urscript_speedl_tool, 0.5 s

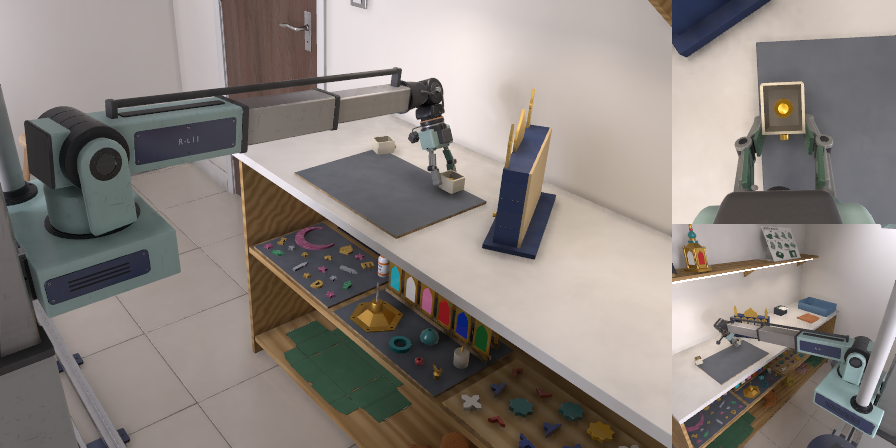R 295 761 1611, 25 91 -34, -81 0 -59, 45. Base. Camera 801, 0 49 87, 100 -1 0

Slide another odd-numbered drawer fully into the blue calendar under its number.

speedl(in_tool([0.132, -0.075, -0.101, 0.24, -0.01, -0.52]), a=5)
rq_move(150)
set_base([0.000, 0.000, 0.000])
